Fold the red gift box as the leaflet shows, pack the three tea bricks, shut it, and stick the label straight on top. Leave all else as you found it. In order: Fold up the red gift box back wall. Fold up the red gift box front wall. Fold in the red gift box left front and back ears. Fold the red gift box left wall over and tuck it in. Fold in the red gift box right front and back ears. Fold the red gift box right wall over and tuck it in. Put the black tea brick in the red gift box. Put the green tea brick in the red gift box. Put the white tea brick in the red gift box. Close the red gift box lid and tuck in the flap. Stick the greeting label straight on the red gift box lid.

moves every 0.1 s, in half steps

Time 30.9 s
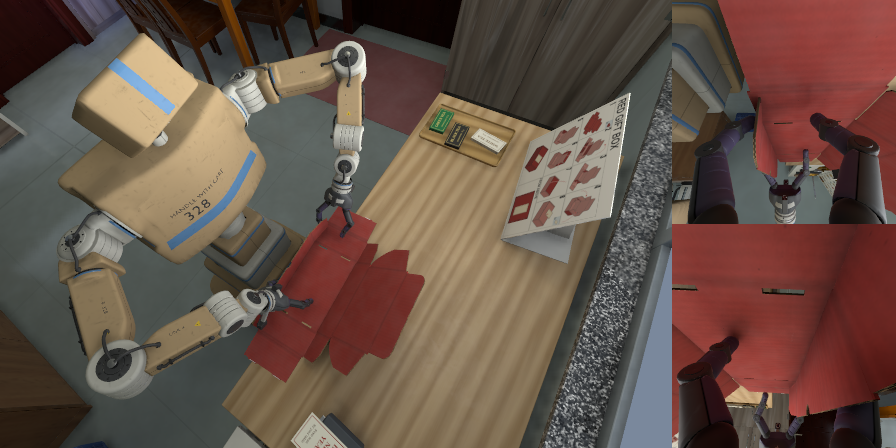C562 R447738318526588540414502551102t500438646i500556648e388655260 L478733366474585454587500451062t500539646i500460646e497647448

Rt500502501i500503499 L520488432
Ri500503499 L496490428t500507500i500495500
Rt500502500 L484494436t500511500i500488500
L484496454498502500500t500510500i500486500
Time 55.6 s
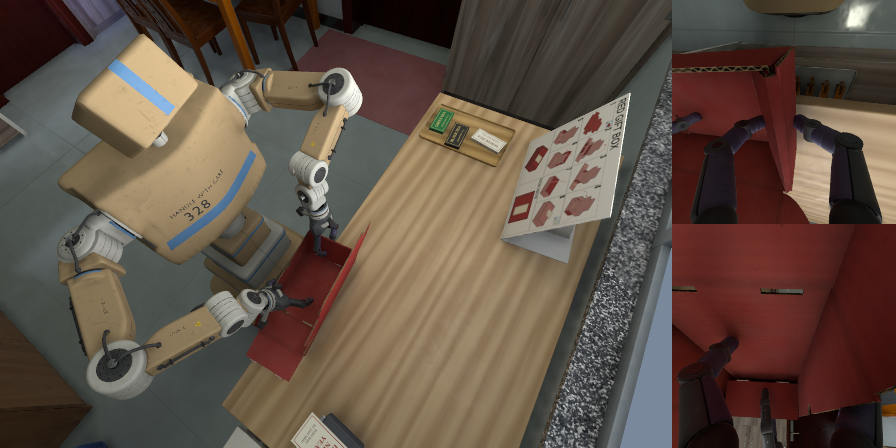C562 R447738318526588541413502549106t500438646i500560647e388655260 L475732351510596474549518585029t500518644i500472646e490639412

L500510502532494484500t500495499i500519496
L500512504530494484500t500493498i500519496
L502514506522494488500t500491497i500525494
L502514508514496494500t500494498i500519497
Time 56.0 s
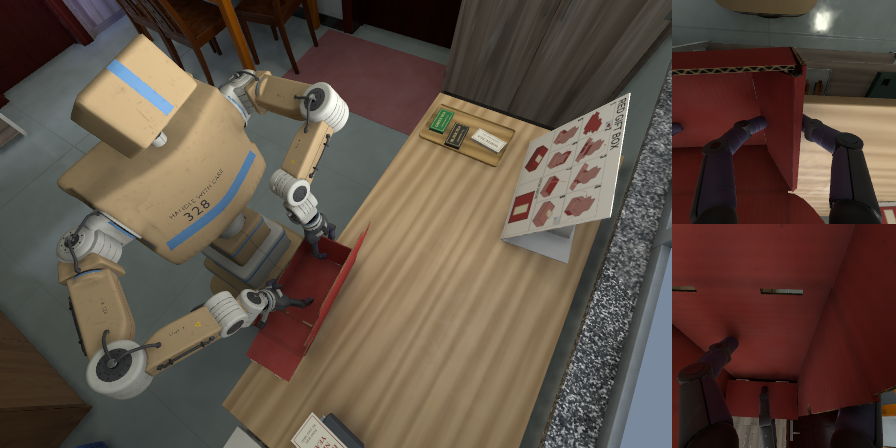C562 R447738318526588541413503549106t500438646i500560647e388655260 L475732351519598491546499589031t500520645i500473645e482637398

Lt500499499i500512499
Lt500500499i500510500
hold
Lt500499500
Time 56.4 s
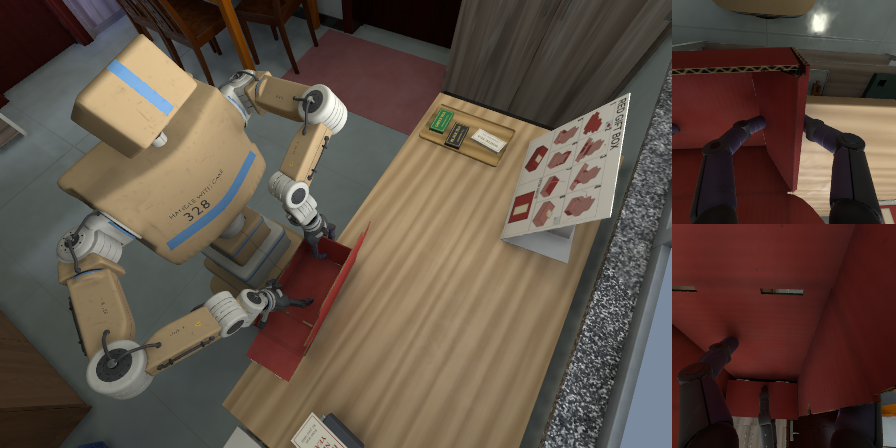C562 R447738318526588541413503549106t500438646i500560647e388655260 L475732351520598492546498589034t500521645i500471645e482637398

hold
hold
L504512512500502502500
L506510512494504504500
